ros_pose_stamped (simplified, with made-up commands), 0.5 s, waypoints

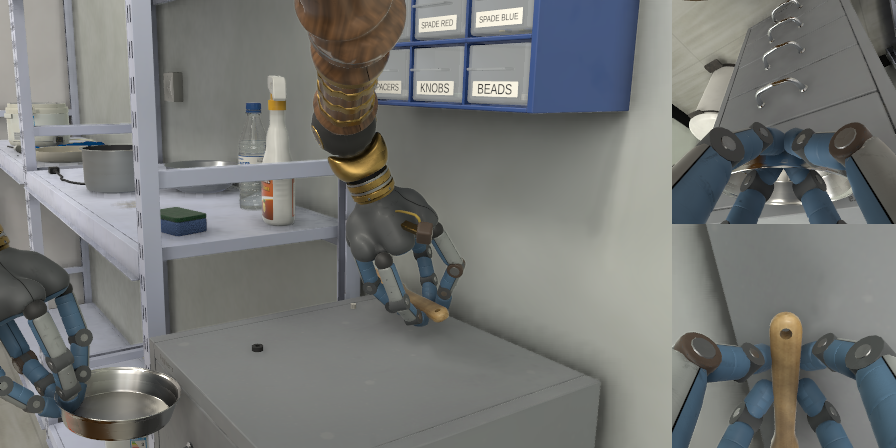R 812 96 44, 44 -8 -90, -53 79 -32, 27, tips 0 -23 178, 25 2 178, 2 23 178, -23 0 177. L 336 144 -6, 35 -22 -91, -26 91 -31, 4, tips 0 12 178, 11 0 179, 0 -11 179, -10 -1 179. Camera 253 -629 350, 48 85 -21, 87 -49 1
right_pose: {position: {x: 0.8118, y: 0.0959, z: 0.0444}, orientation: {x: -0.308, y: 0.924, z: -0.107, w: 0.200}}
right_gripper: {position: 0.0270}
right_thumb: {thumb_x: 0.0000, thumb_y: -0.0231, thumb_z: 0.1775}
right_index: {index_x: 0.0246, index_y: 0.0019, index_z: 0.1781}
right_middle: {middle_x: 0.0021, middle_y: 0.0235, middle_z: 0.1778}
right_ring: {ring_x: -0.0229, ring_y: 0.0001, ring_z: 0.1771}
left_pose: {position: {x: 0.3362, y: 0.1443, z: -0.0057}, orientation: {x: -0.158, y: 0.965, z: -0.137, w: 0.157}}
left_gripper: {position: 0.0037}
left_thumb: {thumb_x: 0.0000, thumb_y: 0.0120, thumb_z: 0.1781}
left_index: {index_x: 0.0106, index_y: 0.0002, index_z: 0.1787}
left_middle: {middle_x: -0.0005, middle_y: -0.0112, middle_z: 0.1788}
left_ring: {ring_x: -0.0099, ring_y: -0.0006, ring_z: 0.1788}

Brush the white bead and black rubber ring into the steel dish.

right_pose: {position: {x: 0.8453, y: 0.0950, z: 0.0437}, orientation: {x: -0.453, y: 0.847, z: -0.083, w: 0.267}}
right_gripper: {position: 0.0118}
right_thumb: {thumb_x: 0.0010, thumb_y: -0.0012, thumb_z: 0.1655}
right_index: {index_x: -0.0094, index_y: -0.0092, index_z: 0.1551}
right_middle: {middle_x: -0.0030, middle_y: -0.0096, middle_z: 0.1558}
right_ring: {ring_x: 0.0068, ring_y: 0.0052, ring_z: 0.1574}
left_pose: {position: {x: 0.3361, y: 0.1444, z: -0.0053}, orientation: {x: -0.158, y: 0.965, z: -0.138, w: 0.158}}
left_gripper: {position: 0.0000}
left_thumb: {thumb_x: 0.0000, thumb_y: -0.0116, thumb_z: 0.1619}
left_index: {index_x: -0.0204, index_y: -0.0088, index_z: 0.1566}
left_middle: {middle_x: 0.0064, middle_y: 0.0257, middle_z: 0.1498}
left_ring: {ring_x: 0.0259, ring_y: 0.0024, ring_z: 0.1489}
